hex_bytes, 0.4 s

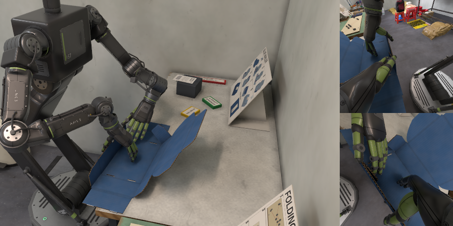R -175 800 1008, -29 96 -1, 96 29 7, 96, tips 16 -8 123, 21 106 124, 4 107 125, -12 107 122, -28 103 103. L -136 800 1201, -37 90 24, 22 -16 96, 29, tips 56 -104 74, 27 -143 97, 4 -153 102, -18 -145 98, -40 -123 85. Base. Camera 1614, 2 52 86, 100 -4 0

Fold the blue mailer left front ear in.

7FC7FD8018008008001DB80080080080080080080080080080080080080080080068692A7FA97F63D847B2D80080080080280280C800800800800800800800800800800800800
